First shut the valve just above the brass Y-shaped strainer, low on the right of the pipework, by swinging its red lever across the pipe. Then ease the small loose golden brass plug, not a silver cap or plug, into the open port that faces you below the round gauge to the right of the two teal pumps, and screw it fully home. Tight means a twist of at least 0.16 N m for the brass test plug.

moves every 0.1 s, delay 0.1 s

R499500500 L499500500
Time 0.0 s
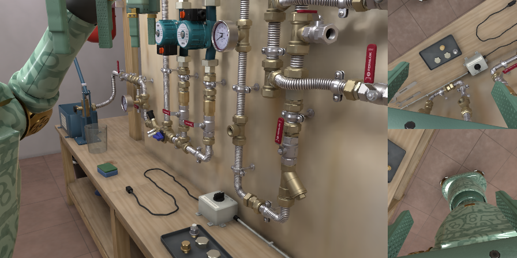C518 R459512382500600500477500403110e414487334 L465517497500600501525499597110e446491433

L503503498504503500500
L508508496511507501493
R500499499 L516514492519513502500
L522518488526518504500
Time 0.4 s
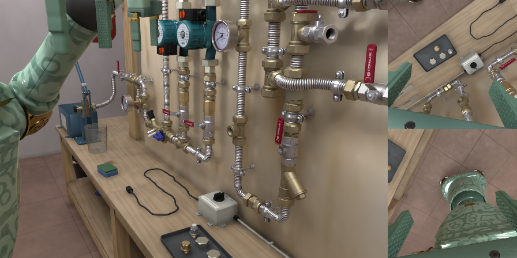C518 R459512382500600500477500403110e414487334 L468520495500599515534486593103e451499425

L518515490523515503500e519548459
L508507495e520537486
Le520526505
L499500502500500500500e521524513
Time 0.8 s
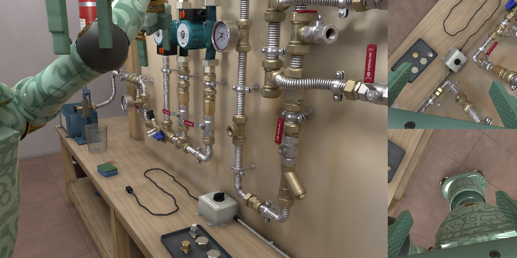C518 R459512381500600500477500403110e414487334 L473525492501594535547469583103e459515416

Le519522514
R500500499 L502501498502501501497e516522511
L508506496510507502500e514537498
L516512493518512503496
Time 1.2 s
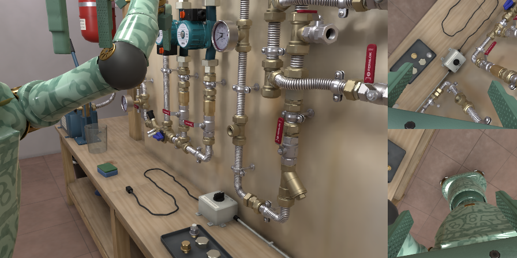C518 R459512382500600500477500403110e415487334 L475526492501591540550465579100e467527419

L521515489523515504500
L522516487525516505496
L524516487527518506500e501577496
L527517485528519506494e496581505
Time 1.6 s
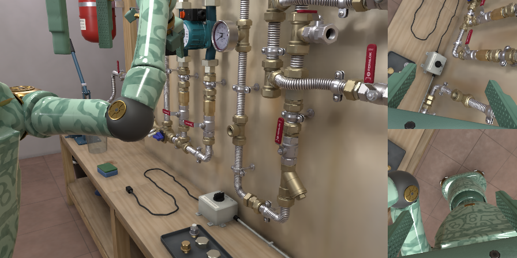C518 R459512381500600500477500403110e414487334 L484532487508572569569446548092e468555414

L530519483530520508500
L532519481531520509494
L534520478532521509500
L537520476531522510492
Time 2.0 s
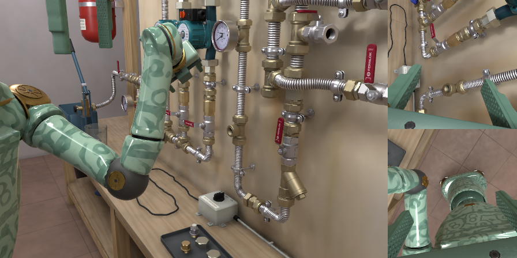C518 R459512381500600500477500403110e414487334 L498540478526537589583444500080e462588420

L539522474531523512500
L542523471531523513491
L546525467529525515500
L549526463527527516488
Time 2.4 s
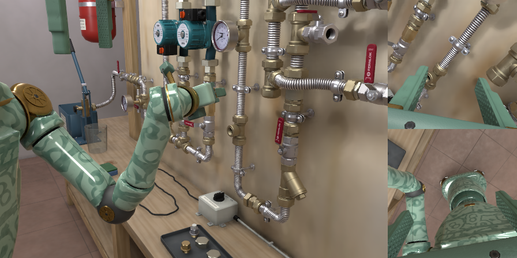C518 R459512382500600500477500403110e414487334 L516550466552505585582472451063e452608438

L552528460523529516500
L551527460518529515494
L542522467512525512500
L530515477507518508500
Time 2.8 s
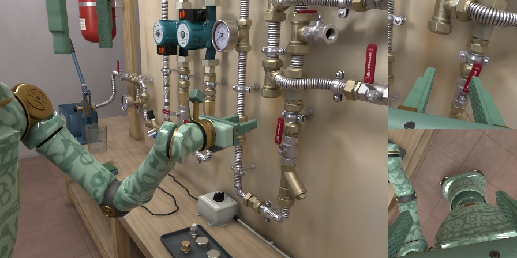C518 R459512382500600500477500403110e414487334 L536562449581499559559505419045e450610452

L516506489503510504500
hold
hold
hold
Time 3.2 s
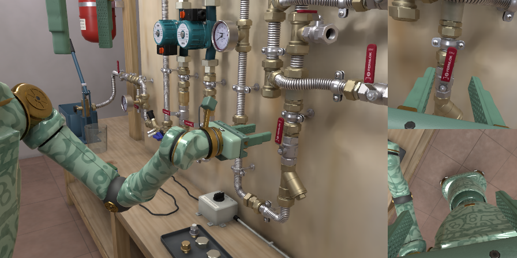C518 R459512382500600500477500403110e414487334 L540564446586501552551510415045e451610455

hold
hold
L500497501
Le502498504
L499498501
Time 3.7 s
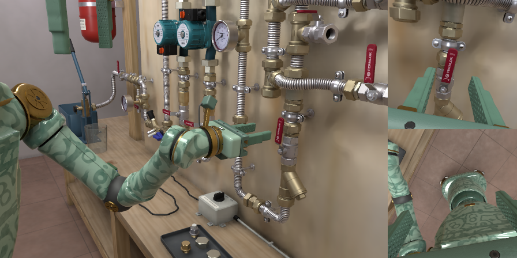C518 R459512382500600500477500403110e415487334 L540563446586501552551509415045e451609455

hold
hold
L501499501
L509499506500500499500
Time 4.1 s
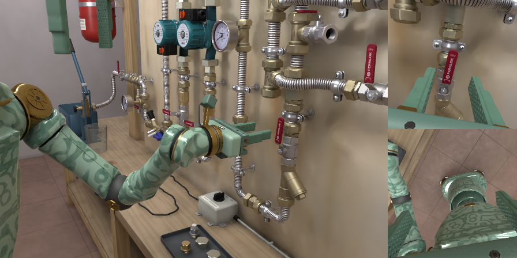C518 R459512382500600500477500403110e414487334 L540563447586500552551509415045e451609456

L518498512500500499496
L523498516
L524499517
L521499514
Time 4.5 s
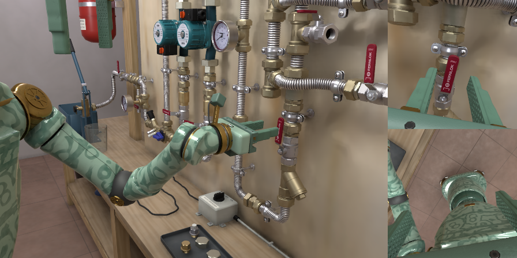C518 R459512382500600500477500403110e414487334 L548563452585500552552509415041e455605459

L517499512
L513499509
L511499507499500500493
L506499504
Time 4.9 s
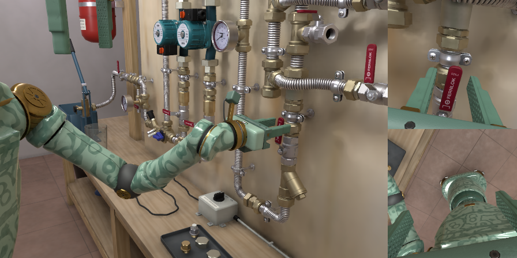C518 R459512382500600500477500403110e414487334 L555563456586500552552509415039e457602461

L502499502500501500466
hold
hold
hold
